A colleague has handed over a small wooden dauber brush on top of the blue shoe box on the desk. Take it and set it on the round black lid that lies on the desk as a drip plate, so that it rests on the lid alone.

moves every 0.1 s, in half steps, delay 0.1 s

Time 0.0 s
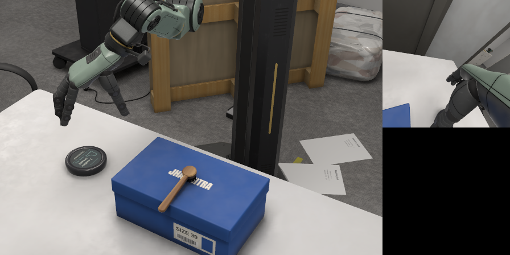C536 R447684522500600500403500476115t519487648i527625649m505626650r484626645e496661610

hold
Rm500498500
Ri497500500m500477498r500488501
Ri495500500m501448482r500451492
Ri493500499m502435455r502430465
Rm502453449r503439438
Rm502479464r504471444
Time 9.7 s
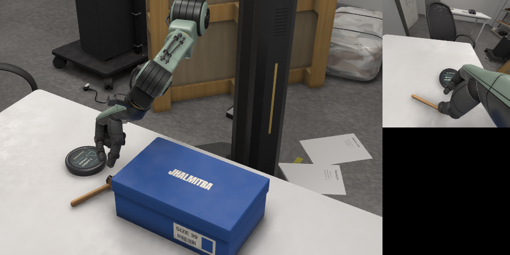C536 R448728535483590460442524578012t519534649i521578650m508552589r487549580e501669619

hold
R500500500
R500498500500500500500
R500500500
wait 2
R498510496
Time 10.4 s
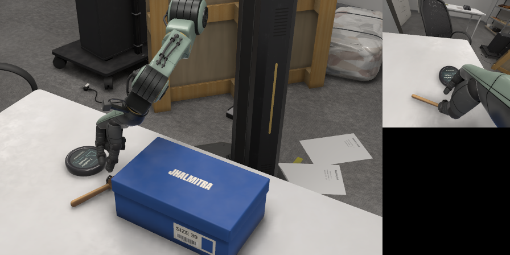C536 R448729533483590461446525581012t519534649i521578650m508552589r487549580e499666616

R497522492
R495530487
R493536485
R493536485
R494534486t500502500i500499500
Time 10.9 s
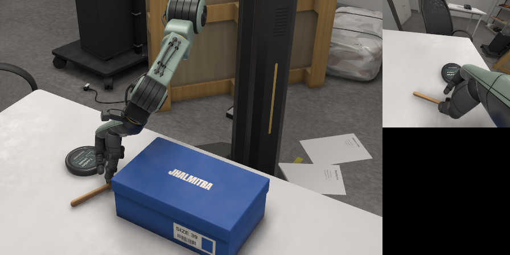C536 R447736530483590461446525581012t519534649i521578650m508552589r487549580e498663612

R494528486t500505500i500496500
R496522490t500505500
R497514494t500505500i501496500
R497508497t500505500i501496500
Rt500504500i501496500
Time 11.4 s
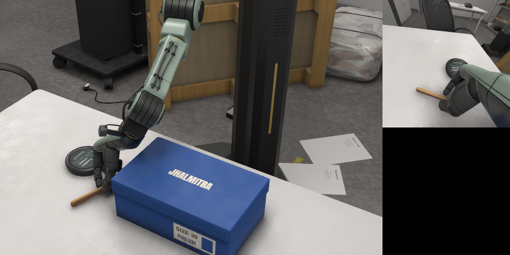C536 R446743527483590461446525581006t520539649i521574650m508552589r487549580e496658606

R500500500t500505500i500496500
Rt500505500i500496500
Rt500505500i500496500
Rt500503499i500497499
Rt501509496i502490496m500500497r500500497
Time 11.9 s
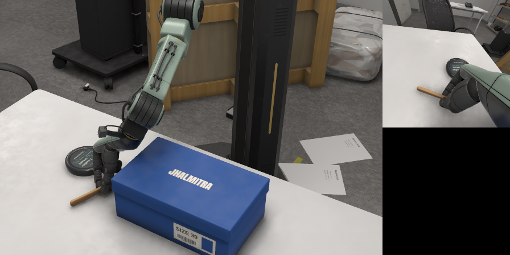C536 R446743527483590461446525581000t520544649i521570651m508552589r487549580e496657605

Rt502516494i503484494m500500496r500500496
Rt502517494i503484494
Rm500500496r500500496
Ri502484494m500500496
Rm500500496r500500497
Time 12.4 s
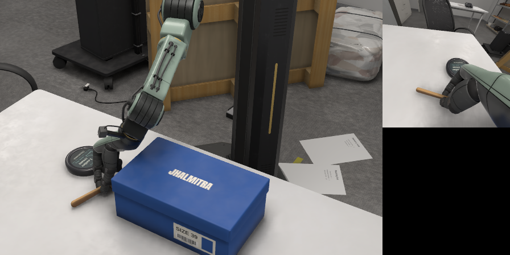C536 R446743527483590461446525581000t520546648i522568650m508552586r487549576e496657605

R500492503m500500496r500500497
R500482506
R497468511m500500496r500501497
R493458519501498499500
R488456533m500501497r500501497
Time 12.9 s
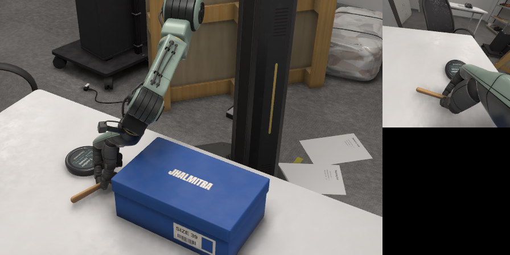C536 R445739528483590461446525581000t520546648i522568650m508553579r487549571e497660609

R480454544501498499500
R468460560499496499500r499501498
R455470576499496499500
R454486578501496499500
R458500568501496499500
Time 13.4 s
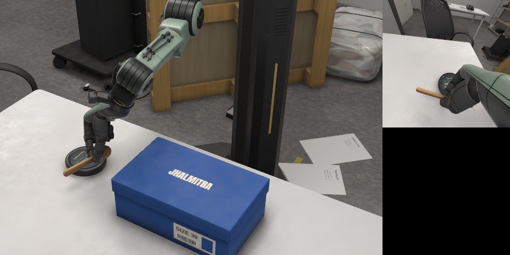C536 R438728542486591460444526579000t520546648i522568650m508554576r486551568e496671624

R466514553501496499500
R474520539
R484520523
R493518510500498500500
R499512504
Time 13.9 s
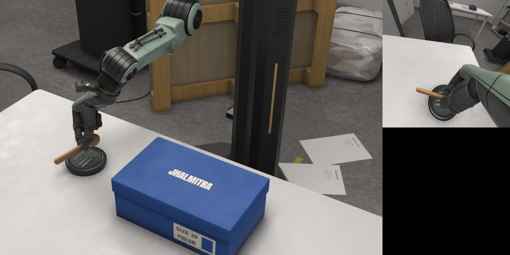C536 R430731555488591460442526577000t520546648i522568650m508554576r486551567e495676634

hold
hold
hold
hold
R500508500501500501500
R500516500503500503500
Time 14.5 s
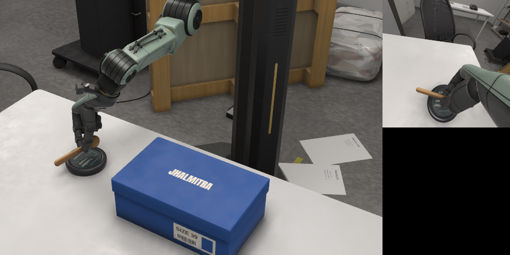C536 R430733556489591460442526577000t520546648i522568650m508554576r486551567e495676635

R500520497504500504500
R500520497504500504500
R501516499504500501500
R500512500t501512496i502488496r500501500
R500510500501500501500t501504499i501496499
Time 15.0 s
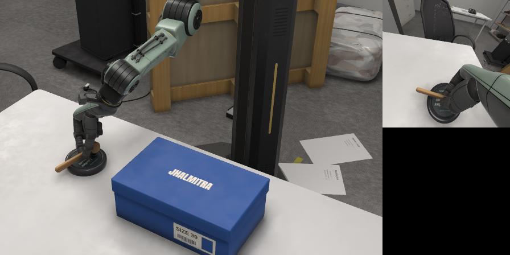C536 R430738556487592464441522578000t520546648i522568650m508554576r486551567e495675633

R500506500t500499500i500501500r500499500
Rr500499500
R500502500t500499500i500501500
hold
Rt500497500i499503500
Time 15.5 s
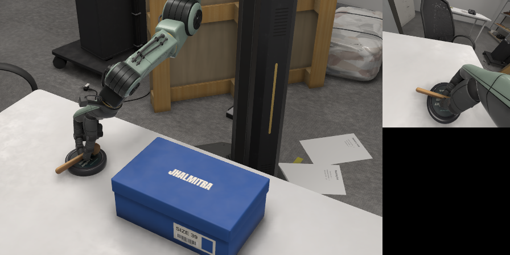C536 R430739556486592464441521578000t519544649i522570650m508554576r486550567e495675632

Rt500492500i498508500m500500502r500499504
Rt500492500i498509500m500497505r500499506
Ri499508500m500499508r501499506
Rt500498500i499506500m500500505r501499507
Ri499505500m500500503r500499506
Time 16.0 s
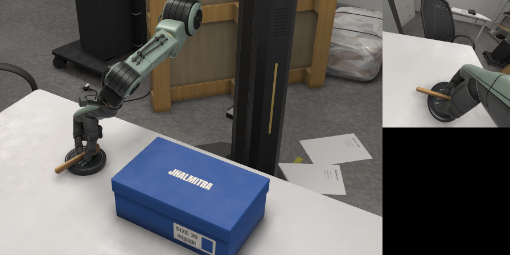C536 R430739556486592464441521578010t519535649i521577649m508552583r486549573e495675632

Rm500500503
Rt500497500i499508501r500500503
R500496500t500493500i498512501m499500503
R500490500t500490500i498516501m499500503
R501480501t500489500i498517500
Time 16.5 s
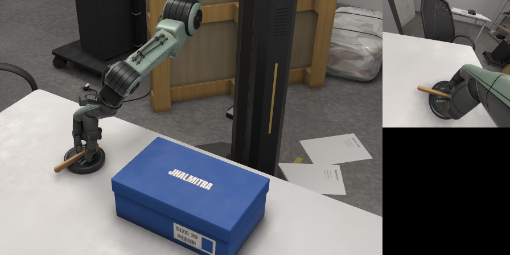C536 R430738556486592464441521578019t519531649i519586650m508552587r487548580e495675632

R500464503t500489500i500511499m500501502
R502450507t501491500i501503500
R504440510t500494500i501497500
R506432514t500497500
R506428517
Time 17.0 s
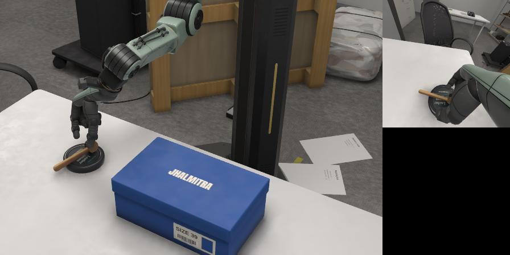C536 R431726557486592464441521578038t519517649i519597650m508553589r487548580e496676634

R506434517
R505446515
R505460513
R503472508
R502484504
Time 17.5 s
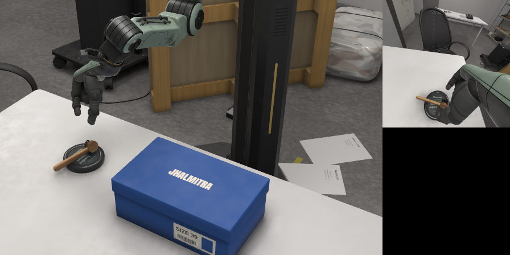C536 R432711562486592464441521578038t519517649i519596650m508553589r487548580e497676635

hold
hold
hold
hold
hold
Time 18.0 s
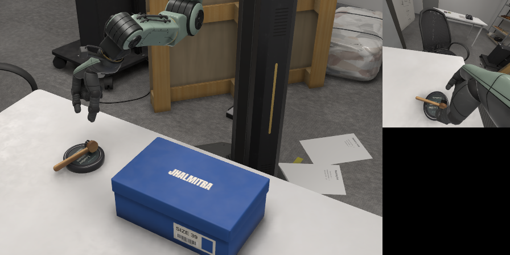C536 R432709562486592464441521578038t519517649i519596650m508553589r487548580e496676635

hold
hold
hold
hold
hold
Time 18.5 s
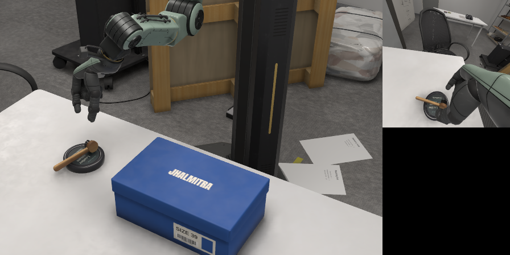C536 R432709562486592464441521578038t519517649i519596650m508553589r487548580e496676635

done
